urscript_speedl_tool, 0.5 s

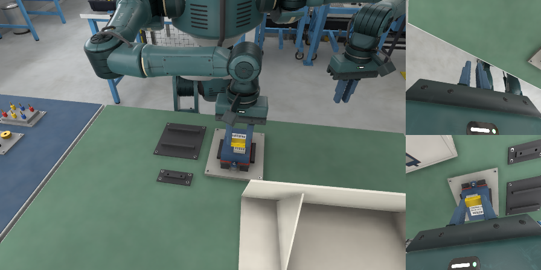R 73 452 462, 0 100 -1, -99 0 17, 34. L 371 434 601, 0 100 0, -100 0 -6, 13. Base. Camera 1400, -2 68 73, 100 3 0

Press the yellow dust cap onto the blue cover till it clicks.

speedl(in_tool([-0.008, -0.010, 0.009, 0.01, 0.00, 0.03]), a=5) # right
rq_move(200) # right
speedl(in_tool([0.000, 0.000, 0.000, 0.00, 0.00, 0.00]), a=5) # left
rq_move(225) # left
set_base([0.000, 0.000, 0.000])
